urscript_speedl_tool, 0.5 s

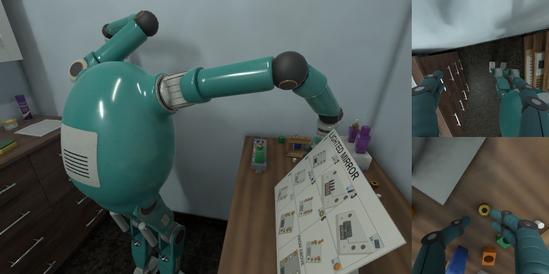R 415 507 704, 0 100 0, -44 0 90, 34, tips 0 -26 146, 12 25 147, -12 25 147. L -464 240 1186, 0 100 0, 88 0 -48, 126, tips 0 75 145, 12 -74 147, -12 -74 147. Base. Camera 559, -1 45 90, 100 3 0

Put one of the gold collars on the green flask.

speedl(in_tool([0.002, 0.002, 0.014, 0.00, 0.00, 0.00]), a=5) # right
rq_move(186) # right
set_thumb([0.000, 0.000, 0.000]) # right
set_index([0.000, 0.000, 0.000]) # right
set_middle([0.000, 0.000, 0.000]) # right
speedl(in_tool([0.000, 0.000, 0.000, 0.00, 0.00, 0.00]), a=5) # left
rq_move(0) # left
set_thumb([0.000, 0.000, 0.000]) # left
set_index([0.000, 0.000, 0.000]) # left
set_middle([0.000, 0.000, 0.000]) # left
set_base([0.000, 0.000, 0.000])
